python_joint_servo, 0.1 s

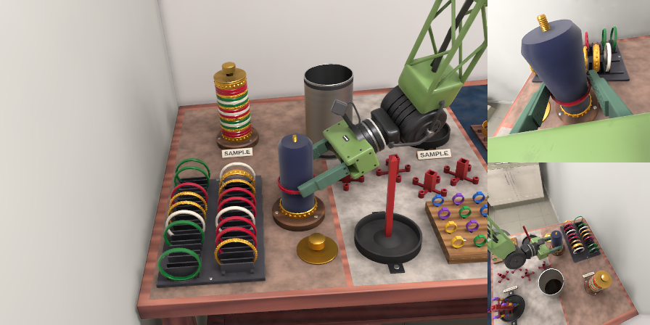R joints 17 49 109 99 64 23, 928 -42 934, 55 76 -34, 81 -58 0, 68. Torso joints 630. Base. Camera 464 584 1515, 56 -60 -57, -77 -63 -10
arm.servo_j([0.298, 0.859, 1.896, 1.735, 1.124, 0.409])
arm.gripper.move(0.068)
torso.move(0.630)
base.move(0.000, 0.000, 0.000)

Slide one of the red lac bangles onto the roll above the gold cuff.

arm.servo_j([0.298, 0.901, 1.897, 1.756, 1.129, 0.362])
arm.gripper.move(0.065)
